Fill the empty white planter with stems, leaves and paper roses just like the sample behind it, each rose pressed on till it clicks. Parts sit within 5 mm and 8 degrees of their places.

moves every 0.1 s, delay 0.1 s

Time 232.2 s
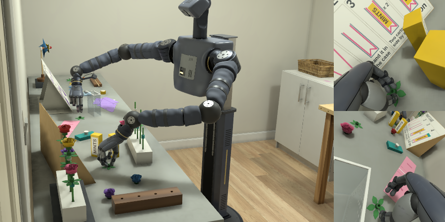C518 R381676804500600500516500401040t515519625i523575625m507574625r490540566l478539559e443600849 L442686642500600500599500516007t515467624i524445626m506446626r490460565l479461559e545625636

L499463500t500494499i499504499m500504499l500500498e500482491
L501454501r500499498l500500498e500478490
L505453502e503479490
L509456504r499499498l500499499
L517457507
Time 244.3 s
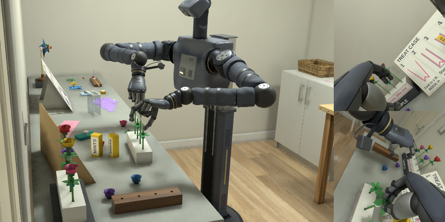C518 R474634678500600500499500400006t515536625i524558625m506557625r490542557l478541553e428589769 L475635625451577459577560520050t515486625i524421625m506421626r490460566l478461559e596605628

R500513500
R499513500
R499511500
R500507500
hold
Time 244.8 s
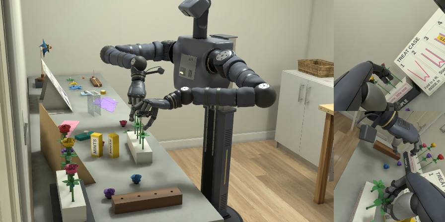C518 R474640677500600500499500400006t515537624i524558625m506557625r490542557l478541553e428592769 L475635625451577459577560520050t515486625i524421625m506421626r490460566l478461559e596605628

hold
hold
R500498500t500504499i499497499m500499499 Lt500498500i499501500m500501500
R500496500t500500501i500499500m500499500 Lt501494499i499503500m500503499r500500499l500500499
R500487500t500499500i500502500m500502500 Lt500496500m500504500r500500501l501500500
R499478501t500498499i500503500m500503500 Lt500497500i500502500m500502500r499500500
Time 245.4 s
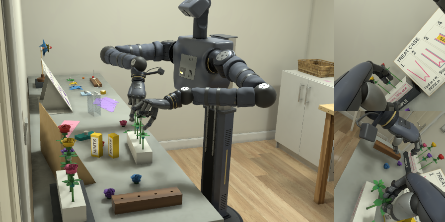C518 R474639677500600500499500400008t515535625i524558626m506557625r490542557l478541553e428591769 L475635625451577459577560520045t515482624i523423625m506423625r490460565l478461559e596605628

R495473503499501501500t500497499i500504500m500504500 Lt500494499i500504499m500504499r500500498l500500498
R489472506499502502500t500492500i500508500m500508500r500500502l500500502 Lt500498500i500501500m500501500r500500499l500500501
R476472513497504503500t500485500i500515500m500515500l500500503e495484521 Lt500495499i500503500m500503500r500500499l500500499
R463473519495506504500t500483500i500516500m500517500r500498506l500500503e493485534 L499499502t500503500i500500501m500500501r500500502l500500501
R456475522494507505500l501498503 L492498510500501499500
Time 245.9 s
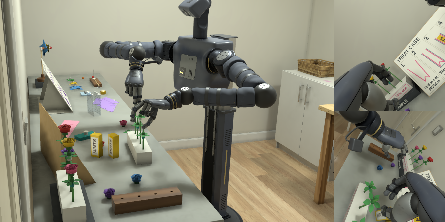C518 R466625680497600496495496400032t515524624i524571626m506570625r490542559l478541555e426583778 L475635625451577459577560520036t515477624i523426625m506426625r490460565l479461559e596605628

R454477523494508506500r500499504l501498503 L484495521500502498500i500499500m500499500r500500501
R453479523493509506500r500500502l501499503 L476493533501505496500
R454481523493510507500r500500502 L472493542501506495500
R454482523492510508500r500500502 L472493548501508494500
R454481523492511508500l500500501e502498538 L474493551501509494500
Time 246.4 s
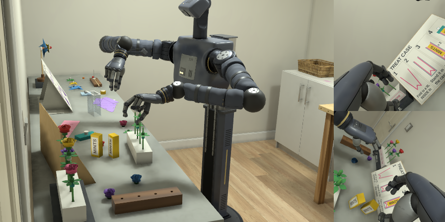C518 R441613691484598485480481404049t515514624i524579626m506579625r490540565l479539559e424582799 L464632640453580463582555515040t515481624i523426625m506426625r490460566l478461559e578612626

R454482524492511508500e504499535 L477494551501509493500
R454483524491511508500e506501533 L480495552501510493500
R453484523491511508500 L482496553502510492500e451497507
R453484523492511508500 L484497553502511491500
R453485523492511508500 L487498554502512491500
